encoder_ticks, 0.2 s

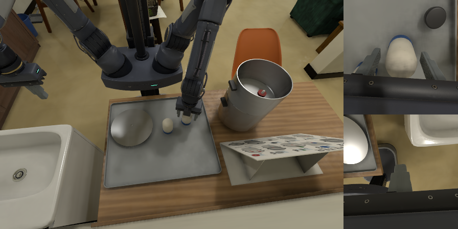R joints -40 7 -48 94 -15 79 -5, 399 -319 290, 0 0 -100, 0 -100 0, 0. L joints -3 31 -3 116 -31 38 5, 406 212 55, 0 1 -100, 36 93 0, 72. Torso joints 519. Base. Camera 784 89 735, -50 6 -86, 11 99 1
1598,2127,1507,3117,1876,2946,1987,0,2014,2398,2010,3363,1693,2482,2100,72,519,0,0,2048

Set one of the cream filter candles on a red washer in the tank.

1598,2127,1507,3117,1876,2946,1987,0,2013,2398,2010,3363,1693,2483,2100,42,519,0,0,2048
